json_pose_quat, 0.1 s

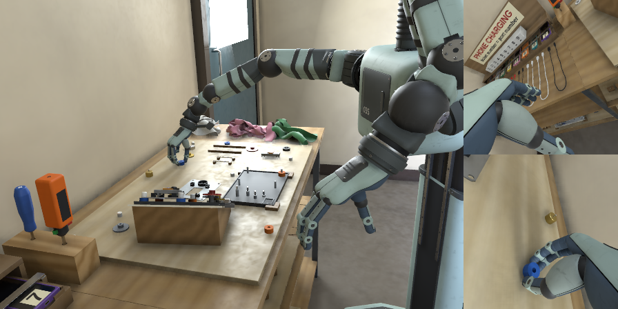R 618 -438 25, -3 -1 -100, 90 44 -3, 17, tips 13 23 105, 20 53 106, 6 52 106, -8 34 55. L 369 410 214, -1 -1 -100, -100 -1 1, 81, tips 13 10 103, 18 -89 104, 3 -89 105, -11 -90 102. Base. Camera 557 897 527, -8 -93 -35, -99 11 -6
{"right": {"position": [0.618, -0.438, 0.025], "rotation": [0.008, -0.528, -0.849, 0.014], "gripper": 0.017, "thumb": [0.013, 0.023, 0.105], "index": [0.020, 0.053, 0.106], "middle": [0.006, 0.052, 0.106], "ring": [-0.008, 0.034, 0.055]}, "left": {"position": [0.369, 0.410, 0.214], "rotation": [0.008, 0.710, -0.704, 0.002], "gripper": 0.081, "thumb": [0.013, 0.010, 0.103], "index": [0.018, -0.089, 0.104], "middle": [0.003, -0.089, 0.105], "ring": [-0.011, -0.090, 0.102]}, "base": [0.000, 0.000, 0.000]}

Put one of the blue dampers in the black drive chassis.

{"right": {"position": [0.618, -0.437, 0.025], "rotation": [0.009, -0.528, -0.849, 0.014], "gripper": 0.003, "thumb": [0.013, 0.025, 0.104], "index": [0.020, 0.050, 0.106], "middle": [0.005, 0.051, 0.105]}}
